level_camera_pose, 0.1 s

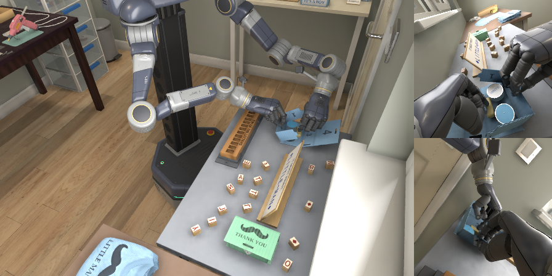R 216 741 844, 48 86 -19, 80 -52 -31, 0, tips 16 43 122, 22 54 124, 4 54 124, -10 42 56, -22 42 51. L 292 751 816, -29 96 -2, 26 10 96, 0, tips 21 -45 81, 17 -48 124, 6 -44 74, -10 -40 66, -22 -38 59. Base. Camera 779, -4 69 72, 100 6 0
R554685461548586481580448469000t500500500i500500500m500500500r500500500l500500500 L573688454471596498526510596000t500500500i500500500m500500500r500500500l500500500 B500500500

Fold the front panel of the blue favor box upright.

R554686461548586481580449469000t503524488i499489495m501487493 L573690454471596499526509596000i500501499
